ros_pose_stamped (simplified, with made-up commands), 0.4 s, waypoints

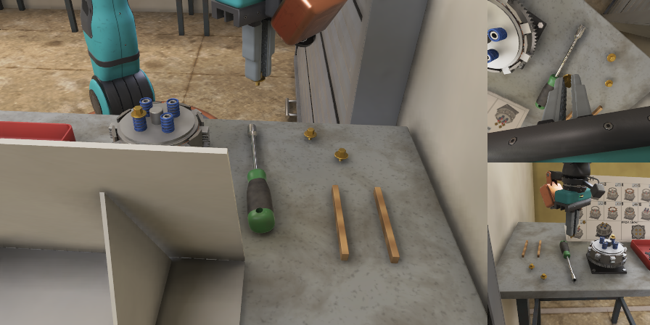R 540 318 144, 0 0 -100, -67 74 0, 9. Camera 1064 284 391, -79 2 -61, 3 100 0
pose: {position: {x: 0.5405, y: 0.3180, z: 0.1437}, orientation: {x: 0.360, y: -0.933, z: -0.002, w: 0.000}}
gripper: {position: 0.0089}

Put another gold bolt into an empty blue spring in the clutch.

pose: {position: {x: 0.5420, y: 0.2695, z: 0.1440}, orientation: {x: 0.759, y: -0.651, z: -0.001, w: -0.001}}
gripper: {position: 0.0005}
